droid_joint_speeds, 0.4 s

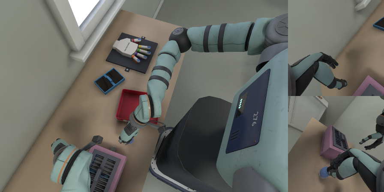R joints 66 17 -79 102 57 -68 59, 346 137 876, 0 0 -100, 45 89 0, 9, tips 13 26 105, 21 48 106, 5 48 105. L joints 42 67 -43 116 66 -82 80, 493 268 949, 0 0 -100, -100 1 0, 46, tips 13 -10 105, 17 -69 106, 3 -69 105. Torso joints 292. Base. Camera 268 227 1513, 15 -40 -90, -90 -44 5

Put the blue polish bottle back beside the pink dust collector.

[-0.06, -0.02, -0.03, -0.06, -0.08, 0.09, -0.05, 1.00, 0.000, 0.000, 0.000, 0.000, 0.000, 0.000, 0.000, 0.000, 0.000, 0.00, 0.00, 0.00, 0.00, 0.00, 0.00, 0.00, 0.42, 0.000, 0.000, 0.000, 0.000, 0.000, 0.000, 0.000, 0.000, 0.000, 0.000, 0.000, 0.000, 0.000]
